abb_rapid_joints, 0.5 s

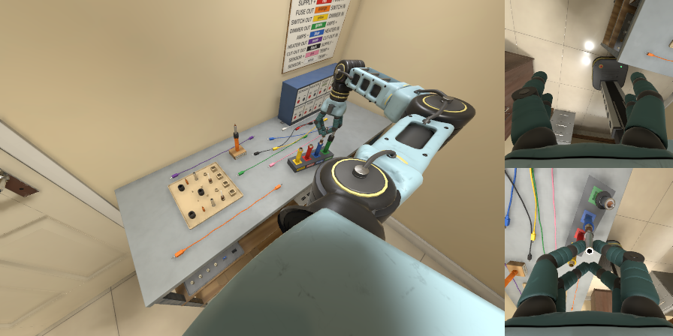R joints 84 111 -87 72 -83 92 -36, 219 -693 189, -1 10 -99, -100 4 2, 6, tips 18 -10 130, 19 12 130, -19 6 129, -19 -6 129. L joints 135 67 -115 118 -67 98 -41, 391 268 328, 0 0 -100, 0 -100 0, 112, tips 19 66 131, 19 -66 131, -19 -66 131, -19 66 131. Torso joints 723. Base. Head -52 50. Camera 100 -62 620, 40 -51 -76, -78 -62 0
T_ROB_R: MoveAbsJ [83.7,110.6,-87.3,71.9,-82.7,91.8,-36.2], vmax, fine, tool0;
T_ROB_R: g_MoveTo 6.2;
T_ROB_R: Set_thumb [18.2,-10.3,130.2];
T_ROB_R: Set_index [18.6,12.1,130.2];
T_ROB_R: Set_middle [-18.6,6.0,128.8];
T_ROB_R: Set_ring [-18.6,-6.1,128.7];
T_ROB_L: MoveAbsJ [135.5,66.6,-115.1,117.5,-66.9,97.5,-41.4], vmax, fine, tool0;
T_ROB_L: g_MoveTo 111.7;
T_ROB_L: Set_thumb [18.6,66.1,131.0];
T_ROB_L: Set_index [18.6,-66.1,131.0];
T_ROB_L: Set_middle [-18.6,-66.1,131.0];
T_ROB_L: Set_ring [-18.6,66.1,131.0];
Set_torso [723.3];
Set_base [0.0,0.0,0.0];
Set_head [-51.6,49.5];

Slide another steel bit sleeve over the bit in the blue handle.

T_ROB_R: MoveAbsJ [83.0,110.4,-91.1,72.0,-81.1,87.7,-36.5], vmax, fine, tool0;
T_ROB_R: g_MoveTo 17.7;
T_ROB_R: Set_thumb [18.2,-16.4,130.4];
T_ROB_R: Set_index [18.6,18.0,130.5];
T_ROB_R: Set_middle [-18.6,11.8,129.0];
T_ROB_R: Set_ring [-18.6,-11.9,128.8];
Set_base [0.0,-0.1,0.0];
Set_head [-51.5,49.5];
